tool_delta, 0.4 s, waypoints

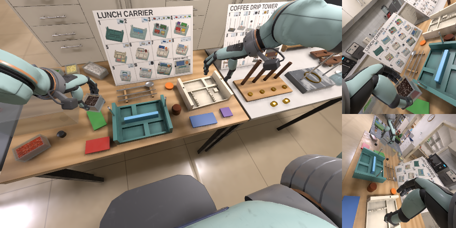R 172 295 331, 0 100 0, -90 0 44, 56, tips 12 5 105, 18 73 106, 3 73 105. L -229 335 240, 0 100 -1, -12 -1 -99, 43, tips 13 -9 104, 18 -64 105, 3 -65 105. Base. Camera 507, 5 86 50, 100 -6 0

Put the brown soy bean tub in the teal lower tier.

R500500500500500500499t500500500i499500500m500500500 L542454499500500467485t501485499i500509499m500506499 B500500500
